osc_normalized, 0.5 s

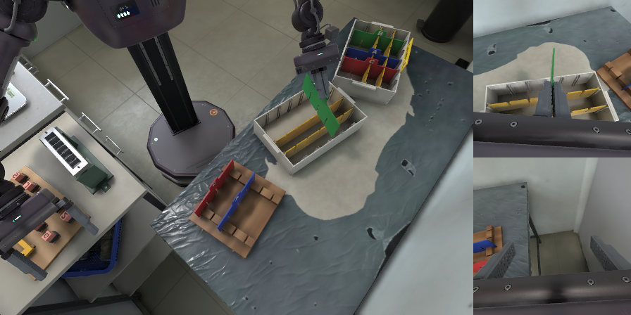R 600 -357 290, 75 23 -63, 28 -96 -1, 110. L 503 357 213, 77 -11 -63, -14 -99 1, 2. Base. Camera 816 -54 825, -39 15 -91, 47 88 -5

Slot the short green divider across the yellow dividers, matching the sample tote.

[0.000, 0.000, 0.000, 0.000, 0.000, 0.000, -1.00, -0.121, 0.538, -0.123, 0.005, 0.002, 0.346, 0.99, 0.000, 0.000, 0.000]
